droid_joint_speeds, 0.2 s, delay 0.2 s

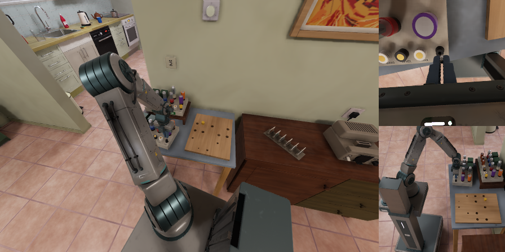R joints 29 35 -33 120 33 34 2, 300 -357 111, -1 0 -100, -100 -5 1, 5. Torso joints 542. Base. Head -67 47. Camera -44 77 773, 27 -63 -73, -92 -40 0

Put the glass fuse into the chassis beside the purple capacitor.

[0.00, 0.00, 0.00, 0.00, 0.00, 0.00, 0.00, 0.95, 0.000, 0.000, 0.000, 0.00, 0.00, 0.00]
